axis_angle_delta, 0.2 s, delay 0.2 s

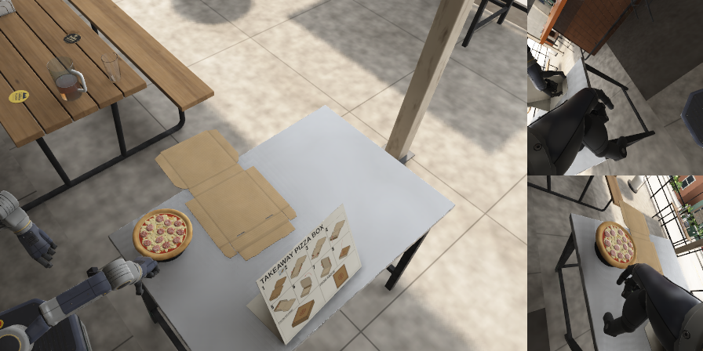R 606 -313 1010, 4 -19 -98, 57 81 -13, 40, tips 15 9 116, 15 84 117, 6 43 75, -10 40 66, -22 39 60. L 337 -74 1010, 10 16 -98, -25 96 13, 39, tips 15 -9 116, 15 -84 117, 6 -44 74, -10 -40 66, -21 -39 60. Base. Camera 606 -1030 2389, 31 53 -79, 88 -47 4

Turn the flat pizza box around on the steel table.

right position: 0.0 0.0 0.0; rotation: -0.36 0.90 -0.22 0.1; gripper: 4.0; thumb: 0.0 0.1 0.0; index: 0.0 0.1 0.0; middle: 0.0 0.0 0.0; ring: 0.0 0.0 0.0; little: 0.0 0.0 0.0
left position: 0.1 0.0 0.0; rotation: -0.34 0.94 -0.09 0.1; gripper: 4.0; thumb: 0.0 0.0 0.0; index: 0.0 0.0 0.0; middle: 0.0 0.0 0.0; ring: 0.0 0.0 0.0; little: 0.0 0.0 0.0
base: 4.2 6.1 -4.2
